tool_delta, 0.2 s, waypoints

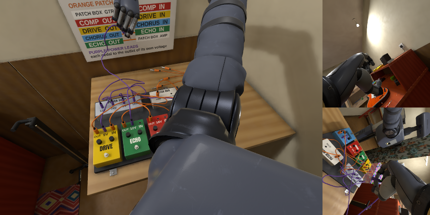R -127 234 495, -45 88 -18, 32 -3 -95, 0, tips 18 36 106, 19 55 108, 6 45 63, -10 43 56, -23 42 51. L -546 312 -145, -79 50 35, 46 86 -20, 33, tips 15 -13 110, 15 -80 110, 7 -43 74, -10 -40 66, -21 -39 60. Base. Head -66 52. Camera 540, 0 79 61, 100 0 0

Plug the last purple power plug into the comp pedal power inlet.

R510519508499492499500t501509495i502490494m500500500r500500500l500500500 L501500498500500500501t500500500i499499500m500500500r500500499l500500500 B500500500
